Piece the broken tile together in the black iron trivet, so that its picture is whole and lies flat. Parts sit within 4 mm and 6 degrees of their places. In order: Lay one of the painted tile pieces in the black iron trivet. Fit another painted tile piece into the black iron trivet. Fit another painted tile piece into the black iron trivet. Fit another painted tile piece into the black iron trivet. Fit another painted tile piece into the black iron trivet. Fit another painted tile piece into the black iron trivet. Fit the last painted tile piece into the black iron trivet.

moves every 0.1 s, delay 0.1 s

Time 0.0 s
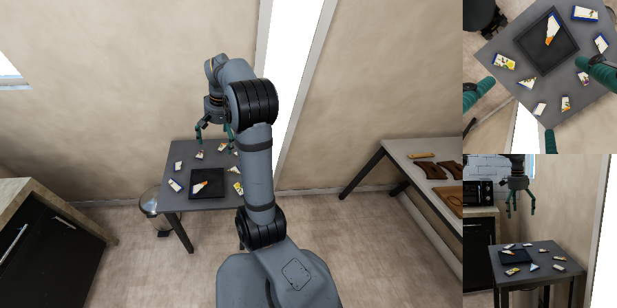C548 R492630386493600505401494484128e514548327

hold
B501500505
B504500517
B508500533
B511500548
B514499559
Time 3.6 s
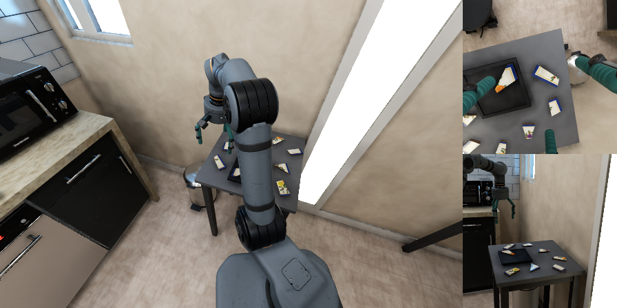C548 R492630386493600505401494484128e514548327

R502501500502499500460
R506501501505499501460
R517505502508496501460
R532510504512492501460
R545515506515489499460
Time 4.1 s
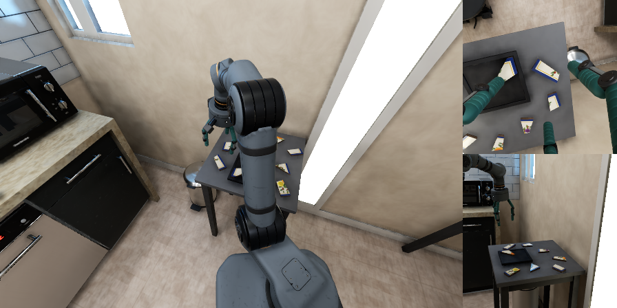C548 R498632387492599513402495479103e517546323

R555518507516488496460
R557520507512487494460
R559523507508487492500
R560525507505487490500
R559525505502487490500
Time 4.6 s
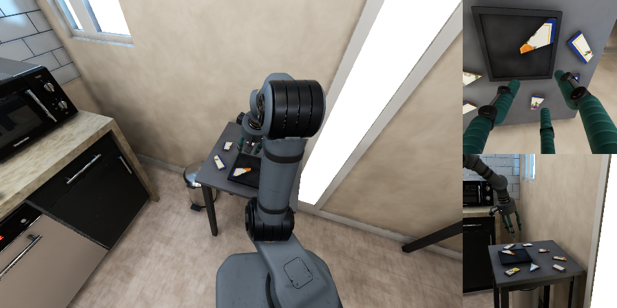C548 R527643390494594533410510457058e529543315

R558526504499487490500
R558528505496487491500
R557530504491487492500
R556532503485487494500
R546531502483489497500
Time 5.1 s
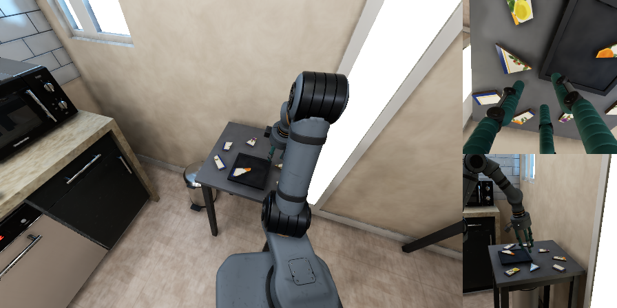C548 R559658393502597524427518434050e546546329

R533526501483492500500
R519518499486495501500
R508510499492498500500
R501504499496500500500
hold
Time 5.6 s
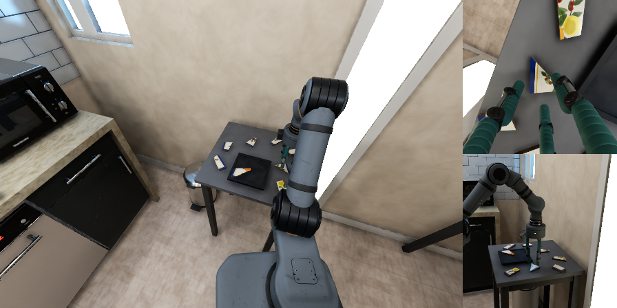C548 R571668393500600500435500424050e559557348

hold
R500501500
R500508501
R500515501501500499500
R500517501
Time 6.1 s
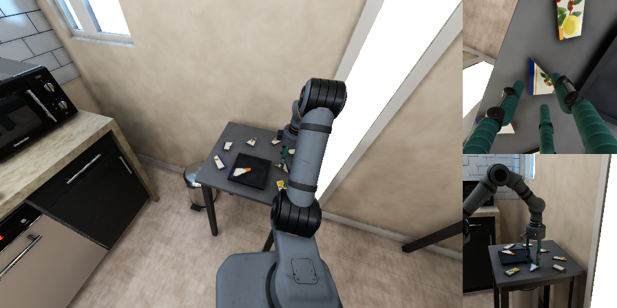C548 R571671393500600499434499425050e559559349

R500515500
R500510500
R500505500500499500485
hold
R500500500500500500500
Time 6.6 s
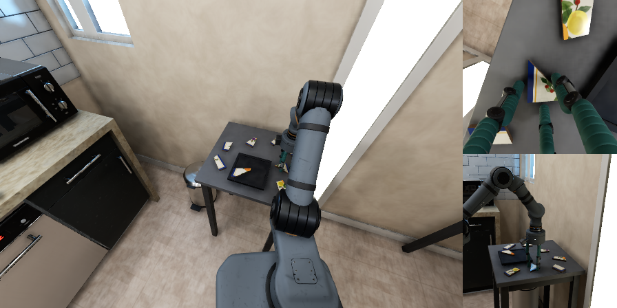C548 R571676393501600500435500424048e560561352

hold
hold
hold
R500500500500500500493
R500500500500500500504
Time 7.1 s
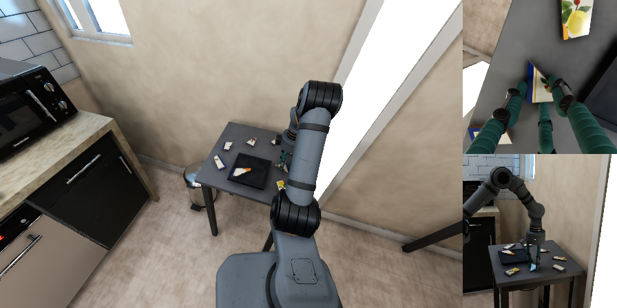C548 R571676393500600500435500424040e560561352

hold
hold
R500492500
R500483500
R499476499502502500500
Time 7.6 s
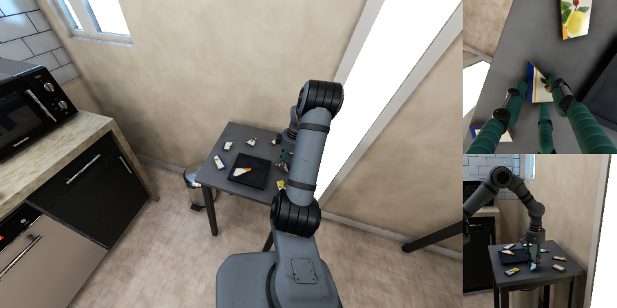C548 R571674393501600500435500424040e560561351

R496474499505505500500
R488478497509513500500
R479484494512523500500
R470488491514533503500
R463491489514540507500
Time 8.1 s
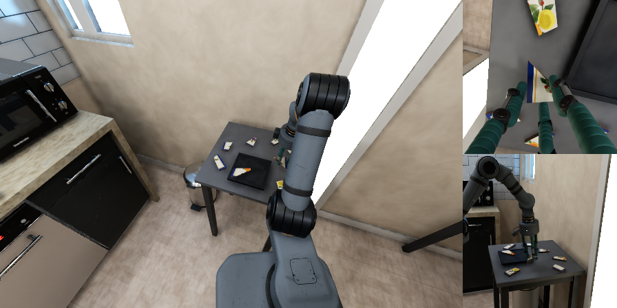C548 R565663391502599516417511445040e553551340

R461494487511542511500
R460497487507543514500
R460499487502543515500
R459500486499544516500
R460502485496543515500
